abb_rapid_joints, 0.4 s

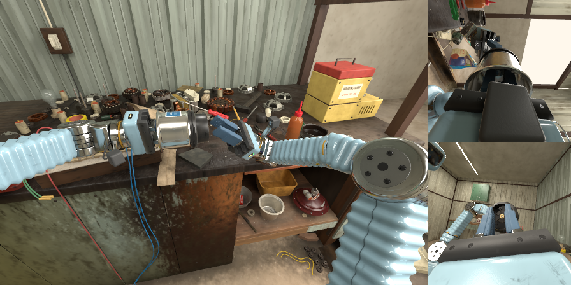R joints 16 21 16 109 93 107 37, 442 -98 192, -19 77 61, 96 0 29, 25. L joints 15 10 30 104 71 67 -27, 446 -14 192, 0 -100 0, -17 0 99, 20. Torso joints 255. Camera 60 -16 416, 81 -15 -57, -18 -98 0
T_ROB_R: MoveAbsJ [15.9,21.0,16.1,108.8,92.7,107.2,37.3], vmax, fine, tool0;
T_ROB_R: g_MoveTo 24.8;
T_ROB_L: MoveAbsJ [14.7,9.7,30.3,104.1,71.3,67.2,-26.5], vmax, fine, tool0;
T_ROB_L: g_MoveTo 20.5;
Set_torso [255.0];

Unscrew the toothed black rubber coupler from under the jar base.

T_ROB_R: MoveAbsJ [16.8,19.4,15.1,108.3,91.1,106.5,45.7], vmax, fine, tool0;
T_ROB_R: g_MoveTo 74.2;
T_ROB_L: MoveAbsJ [15.1,9.7,30.7,104.1,71.5,67.2,-41.4], vmax, fine, tool0;
T_ROB_L: g_MoveTo 0.0;
